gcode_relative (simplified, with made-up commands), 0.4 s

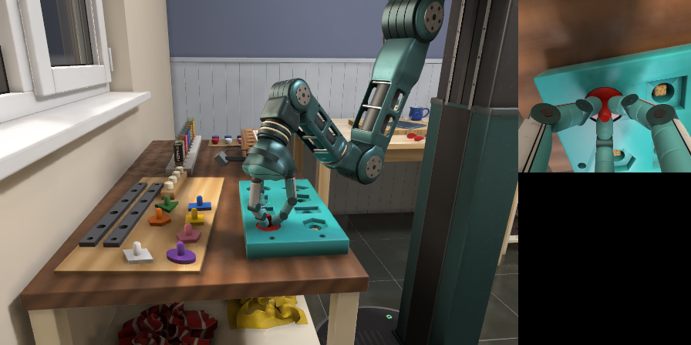R 429 192 852, 0 0 -100, -66 -75 0, 9, tips 0 -13 152, 11 6 152, -12 7 152. Base. Camera 517 827 1154, -10 -95 -31, -99 11 1

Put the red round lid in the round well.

G91 G1 X0.3 Y0.2 Z9.2 A0.0 B0.0 C0.0 S15.5
M100 (thumb) 0.0 -5.8 0.9
M100 (index) 6.9 3.8 1.2
M100 (middle) -7.0 3.9 1.2
